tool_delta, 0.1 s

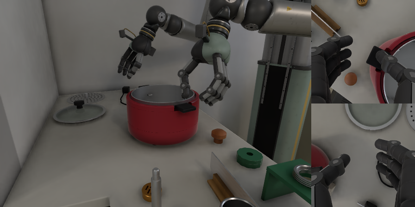R -108 148 770, -48 85 -21, -41 0 91, 43, tips 0 -31 145, 23 27 146, 0 29 147, -23 29 147. L 97 142 461, -32 86 -39, -77 0 63, 40, tips 0 31 145, 23 -25 147, 0 -27 147, -23 -28 146. Base. Camera 300, -1 34 94, 100 2 0

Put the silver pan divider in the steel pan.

R515548520498496504495t500503500i500498500m500498500r500498500 L513479513511495486488t500493500i500504500m500505500r500508500 B500500500
